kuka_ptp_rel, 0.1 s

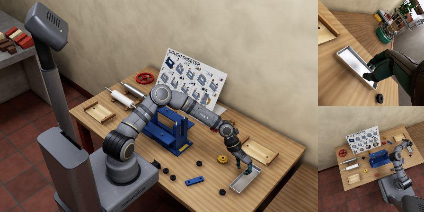R joints -10 64 -57 89 29 31 48, 467 -331 869, -1 0 -100, 1 -100 0, 22, tips 12 22 105, 18 57 105, 3 57 105. Torso joints 574. Base. Camera -433 -750 2015, 53 56 -64, 70 -71 -3

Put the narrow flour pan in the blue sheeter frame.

PTP_REL {A1 0.18, A2 0.40, A3 0.26, A4 -0.36, A5 0.06, A6 0.05, A7 0.36}
GRIP(22.3)
